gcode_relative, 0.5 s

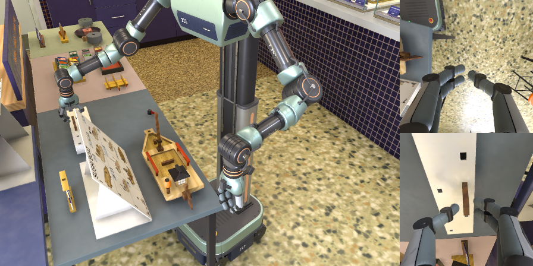R 540 -469 110, -1 -20 -98, 97 -25 4, 26, tips 0 -22 145, 12 21 146, -12 21 146. L 398 494 197, 1 -2 -100, 9 100 -2, 5, tips 0 12 145, 12 -10 146, -12 -11 146. Base. Camera 920 1011 1024, -50 -63 -59, -77 63 -2

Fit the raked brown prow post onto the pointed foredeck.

T1 G91 G1 X-0.1 Y0.0 Z-2.3 A0.0 B0.0 C0.0 S11.7
T1 M100 (thumb) 0.0 6.2 -0.3
T1 M100 (index) 0.0 -6.3 -0.5
T1 M100 (middle) 0.0 -5.5 0.0
